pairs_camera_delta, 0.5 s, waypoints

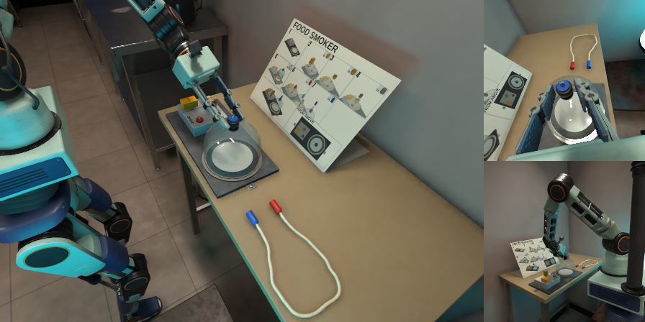R -30 -111 678, 56 82 6, -70 51 -50, 42. Base. Camera 586, 4 -67 -74

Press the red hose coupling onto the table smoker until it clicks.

position x=-8 y=-30 z=-19 rotation rx=-0.6 ry=-2.3 rz=+0.0 | base forward=+0 left=+0 turn_left=+0.0
